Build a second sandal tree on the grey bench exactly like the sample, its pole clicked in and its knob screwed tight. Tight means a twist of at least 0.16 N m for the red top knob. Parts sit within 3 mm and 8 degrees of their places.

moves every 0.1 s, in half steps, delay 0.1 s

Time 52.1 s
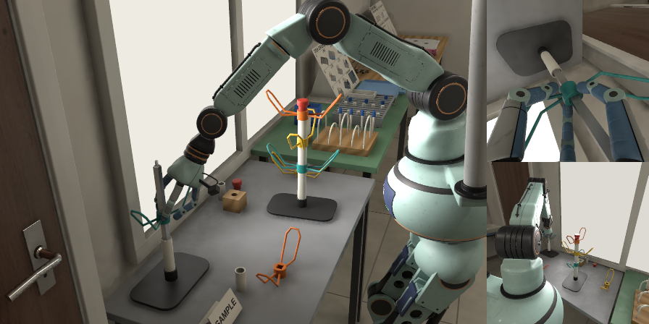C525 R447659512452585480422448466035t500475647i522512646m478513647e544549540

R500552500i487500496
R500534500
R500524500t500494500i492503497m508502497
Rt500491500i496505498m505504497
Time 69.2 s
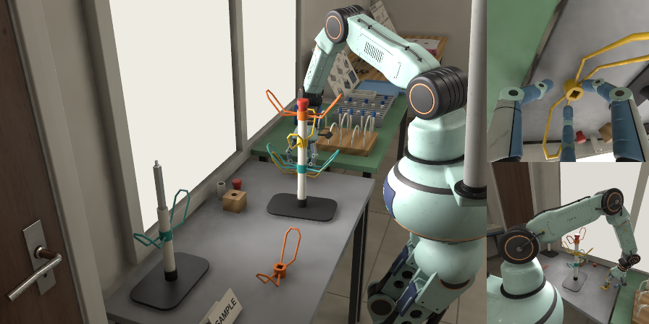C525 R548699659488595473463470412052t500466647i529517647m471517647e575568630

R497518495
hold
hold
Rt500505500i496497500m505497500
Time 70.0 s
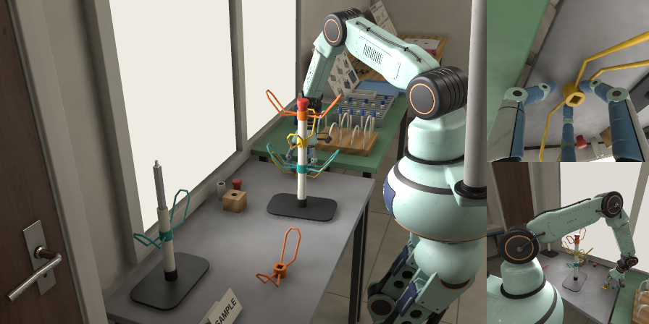C525 R547702658488596473463470412042t500472647i525514647m475515647e574570630

Rt500512495i484491493m516490492
R502498499t500520490i474485485m526484484
R500482500m526486485
R500464500t500507497i478493489m522492489
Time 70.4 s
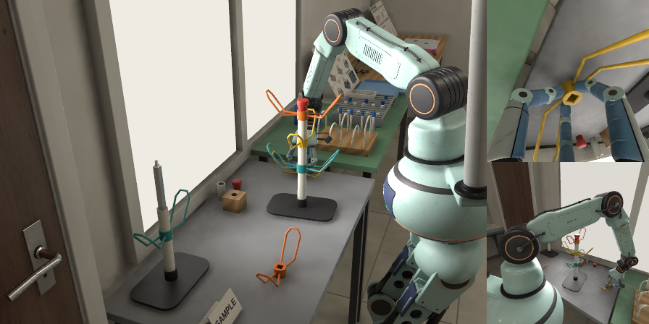C525 R547702658488595473463470412024t500486641i522507645m478507644e574570630

R500458500t500487506i500505502m499505503
R500464500t500485507m498506503
R500482500t500485507i500506503m499507503
R501494502t500497501i498505501m501506501
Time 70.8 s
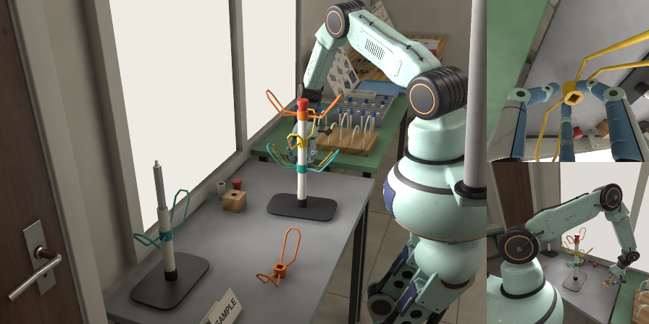C525 R547694658488596473463471412037t500474647i524511647m476511647e575564628

Rt500503499i497504500m502504500
Rm503502499
Ri497500499m503500499
Ri497499499m504499499
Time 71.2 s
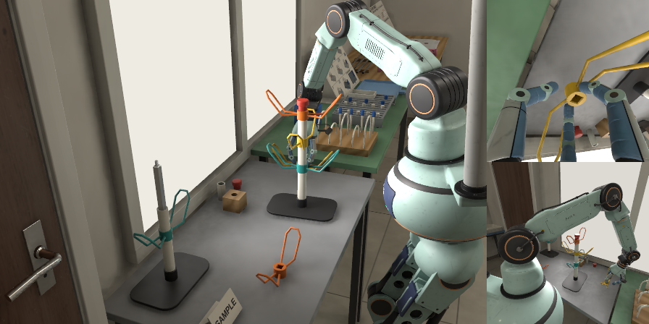C525 R547694658488596473463470412039t500474647i523516648m476516648e575563628

Ri496498499m504498499
hold
R497496499i496498498m504497499
R491476501i495498498
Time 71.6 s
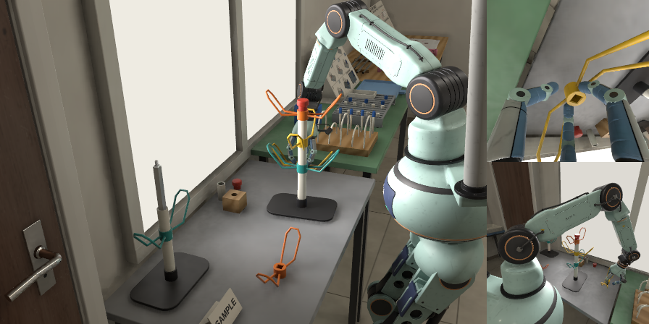C525 R547693658488596473463470412038t500475647i523515648m476515648e575564628

R485452502502496499500i495498498m505497498
R475428501501494497500i495498498
R468410501499494498500i495498498m506498498
R468402501499494498500i495498498
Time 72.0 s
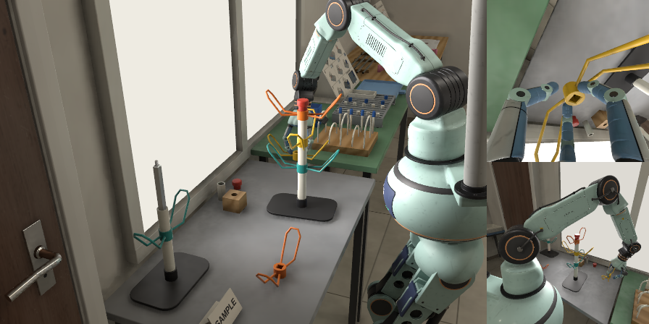C525 R543681659490596473465471411036t500475647i523513647m477512647e575557624

R467396499499494498500m506499498
R465398496499494498500m507499498
R464398494499492498500i494499498
R464398492501492497500
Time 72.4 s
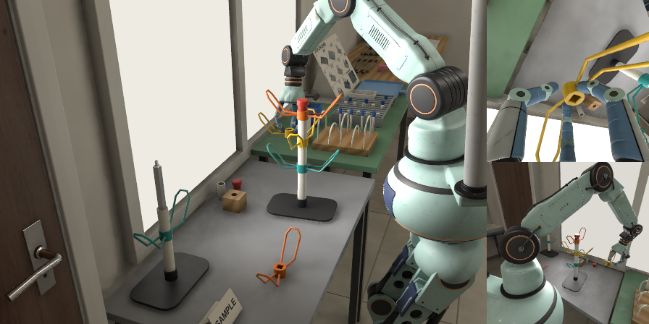C525 R536659658492596473469472409035t500475647i523512647m477512647e575547617

R466398486501494497500
R465398482501496497500m507500498
R465400474499496498500
R466402467499496498500i493500498m508500497
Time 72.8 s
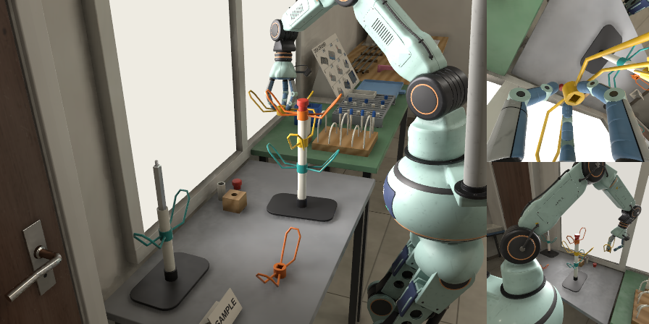C525 R528636655495596474472474408035t500475647i523512647m477512647e576538608

R466406460501496497500
R465408451501496497500
R465412447501496497500i492499498
R464418442501498497500
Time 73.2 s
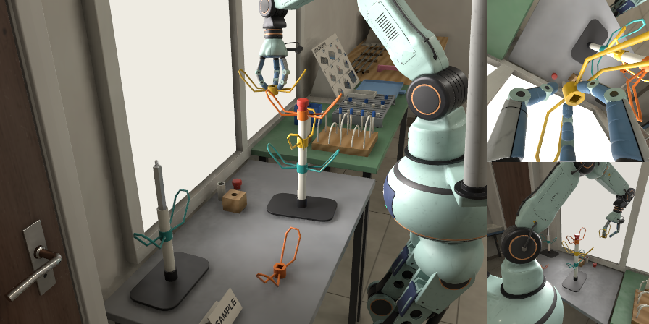C525 R521615645498597475474475407035t500475647i523512647m478512646e576531599

R462420434m508500498
R462428427501498497500i491499498
R464436423
R463444417501500497500
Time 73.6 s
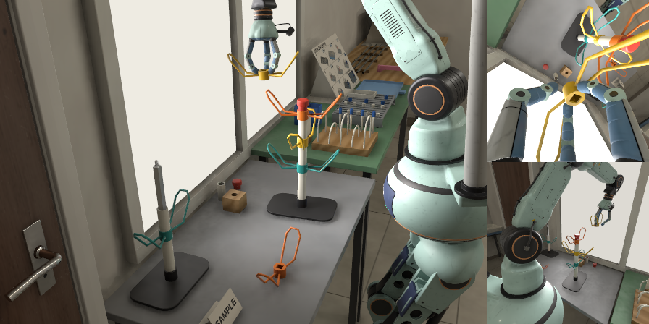C525 R512599630500597476475477406036t500475647i523513647m478513646e577525589

R460454412m509499498
R457464404501500497500i490499497
R456474402
R455482401499500498500
